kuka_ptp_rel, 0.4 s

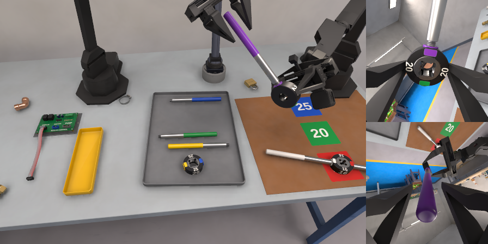R joints 62 10 60 -12 61 35, 346 -5 388, 51 59 -63, -56 78 27, 48. L joints 46 0 121 9 -32 126, 432 105 274, 75 -66 1, -45 -52 -72, 59. Camera 839 -132 647, -67 -1 -75, 2 100 -2

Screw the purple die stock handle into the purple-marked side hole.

R: PTP_REL {A1 0.00, A2 0.00, A3 0.00, A4 1.10, A5 -0.16, A6 -50.24}
R: GRIP(48.1)
L: GRIP(49.4)
